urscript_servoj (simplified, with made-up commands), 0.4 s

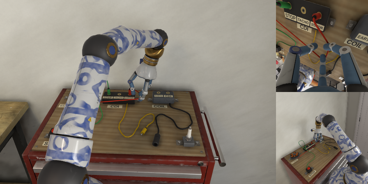R joints 9 46 -27 64 31 88 69, 570 -152 77, -9 30 -95, -28 -92 -26, 27, tips 0 -22 146, 14 5 144, -23 16 148. Torso joints 579. Base. Camera -283 -184 620, 85 4 -53, 4 -100 0
servoj([0.1578, 0.7990, -0.4748, 1.1225, 0.5474, 1.5411, 1.2086])
rq_move(206)
set_thumb([0.000, -0.022, 0.146])
set_index([0.014, 0.005, 0.144])
set_middle([-0.023, 0.016, 0.148])
set_torso([0.579])
set_base([0.000, 0.000, 0.0000])

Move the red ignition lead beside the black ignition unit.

servoj([0.2074, 0.8550, -0.5096, 1.0475, 0.6191, 1.6108, 1.4776])
rq_move(155)
set_index([0.026, 0.020, 0.149])
set_middle([-0.039, 0.037, 0.149])
set_base([0.000, 0.000, 0.0004])
